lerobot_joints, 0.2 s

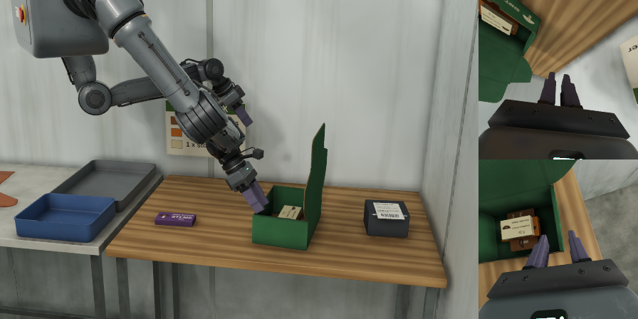R joints 31 27 -72 82 -27 -79 -43, 471 -198 124, 40 -41 -82, -72 -70 0, 40. L joints 9 -9 -14 95 16 -70 -19, 585 89 289, 55 -15 -82, 26 96 0, 15. Torso joints 726. Base. Camera -300 -1473 766, 46 83 -32, 88 -48 1
{"right_j1.pos": 30.5, "right_j2.pos": 27.4, "right_j3.pos": -71.6, "right_j4.pos": 81.9, "right_j5.pos": -27.2, "right_j6.pos": -79.1, "right_j7.pos": -43.4, "right_grip.pos": 42, "left_j1.pos": 9.0, "left_j2.pos": -8.9, "left_j3.pos": -14.0, "left_j4.pos": 95.0, "left_j5.pos": 15.9, "left_j6.pos": -70.0, "left_j7.pos": -18.7, "left_grip.pos": 16, "t1.pos": 726.0, "forward.pos": 0.0, "left.pos": 0.0, "turn_left.pos": 0.0}

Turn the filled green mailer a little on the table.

{"right_j1.pos": 30.7, "right_j2.pos": 27.5, "right_j3.pos": -72.0, "right_j4.pos": 81.9, "right_j5.pos": -26.9, "right_j6.pos": -78.9, "right_j7.pos": -43.3, "right_grip.pos": 42, "left_j1.pos": 9.0, "left_j2.pos": -9.0, "left_j3.pos": -14.0, "left_j4.pos": 95.1, "left_j5.pos": 15.8, "left_j6.pos": -70.1, "left_j7.pos": -18.7, "left_grip.pos": 16, "t1.pos": 726.0, "forward.pos": -0.1, "left.pos": 0.0, "turn_left.pos": 0.0}
